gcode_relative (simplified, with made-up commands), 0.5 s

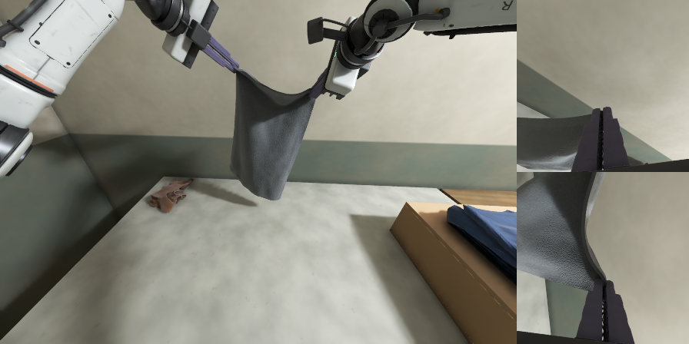R 698 -97 1297, 85 17 -50, 52 -23 82, 3. L 706 135 1359, 79 -41 -45, 18 -56 81, 3. Base. Head 6 32. Camera 159 9 1358, 85 8 -52, 10 -100 0

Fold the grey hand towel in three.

T1 G91 G1 X7.4 Y-8.6 Z24.3 A-7.1 B-2.1 C2.1 S1.7
T2 G91 G1 X1.7 Y2.4 Z-7.5 A-15.5 B8.4 C5.9 S0.0
